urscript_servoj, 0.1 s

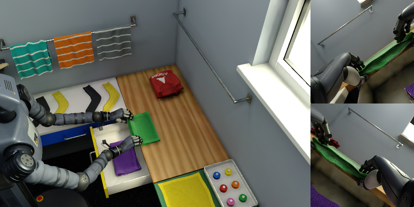R joints 38 2 -80 50 -72 -47 126, 654 66 807, 76 19 -62, 60 15 79, 23, tips 15 28 125, 21 66 126, 4 66 126, -12 67 121, -27 67 109. L joints 11 15 -7 66 -33 19 48, 655 251 807, 76 -19 -63, -61 15 -78, 23, tips 15 -28 125, 21 -67 126, 4 -66 126, -12 -66 122, -28 -67 109. Torso joints 750. Base. Camera 401 -1091 2397, 21 66 -73, 95 -31 -1
servoj([0.6710, 0.0329, -1.3980, 0.8764, -1.2619, -0.8138, 2.1981]) # right
rq_move(194) # right
set_thumb([0.015, 0.028, 0.125]) # right
set_index([0.021, 0.066, 0.126]) # right
set_middle([0.004, 0.066, 0.126]) # right
set_ring([-0.012, 0.067, 0.121]) # right
set_little([-0.027, 0.067, 0.109]) # right
servoj([0.1950, 0.2682, -0.1177, 1.1451, -0.5800, 0.3277, 0.8392]) # left
rq_move(194) # left
set_thumb([0.015, -0.028, 0.125]) # left
set_index([0.021, -0.067, 0.126]) # left
set_middle([0.004, -0.066, 0.126]) # left
set_ring([-0.012, -0.066, 0.122]) # left
set_little([-0.028, -0.067, 0.109]) # left
set_torso([0.750])
set_base([0.000, 0.000, 0.0000])

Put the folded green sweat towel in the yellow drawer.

servoj([0.6678, 0.0392, -1.3958, 0.8922, -1.2601, -0.8194, 2.1880]) # right
rq_move(225) # right
set_thumb([0.015, 0.034, 0.124]) # right
set_index([0.021, 0.059, 0.125]) # right
set_middle([0.004, 0.059, 0.125]) # right
set_ring([-0.012, 0.063, 0.121]) # right
set_little([-0.027, 0.062, 0.109]) # right
servoj([0.1874, 0.2654, -0.1074, 1.1510, -0.5753, 0.3395, 0.8350]) # left
rq_move(218) # left
set_thumb([0.015, -0.033, 0.125]) # left
set_index([0.021, -0.061, 0.126]) # left
set_middle([0.004, -0.060, 0.125]) # left
set_ring([-0.012, -0.059, 0.122]) # left
set_little([-0.028, -0.061, 0.109]) # left
set_base([0.000, 0.000, 0.0002])
